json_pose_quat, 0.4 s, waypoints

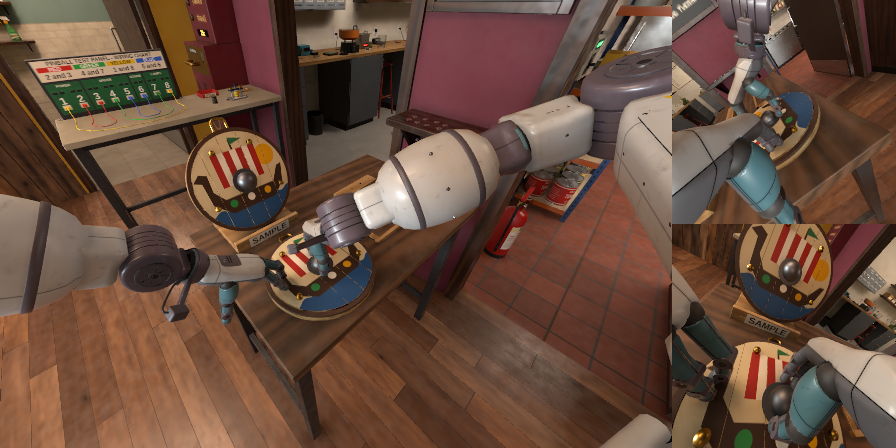R 659 -168 865, 1 -1 -100, 100 -3 1, 57, tips 21 19 153, 30 96 155, 6 97 155. L 604 9 860, 3 -4 -100, -27 96 -5, 119, tips 21 14 152, 30 -130 154, 6 -130 154. Base. Head -23 41. Camera 217 -33 1386, 70 -29 -65, -39 -92 0
{"right": {"position": [0.659, -0.168, 0.865], "rotation": [0.005, 0.719, 0.695, 0.002], "gripper": 0.057, "thumb": [0.021, 0.019, 0.153], "index": [0.030, 0.096, 0.155], "middle": [0.006, 0.097, 0.155]}, "left": {"position": [0.604, 0.009, 0.860], "rotation": [0.010, -0.134, 0.991, -0.022], "gripper": 0.119, "thumb": [0.021, 0.014, 0.152], "index": [0.030, -0.130, 0.154], "middle": [0.006, -0.130, 0.154]}, "base": [0.000, 0.000, 0.000], "head": [-0.398, 0.712]}

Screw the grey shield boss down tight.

{"right": {"position": [0.660, -0.170, 0.864], "rotation": [0.004, 0.778, 0.628, -0.002], "gripper": 0.045, "thumb": [0.021, 0.024, 0.153], "index": [0.030, 0.087, 0.155], "middle": [0.006, 0.093, 0.155]}, "left": {"position": [0.603, 0.011, 0.852], "rotation": [0.003, -0.135, 0.991, -0.002], "middle": [0.006, -0.124, 0.157]}}
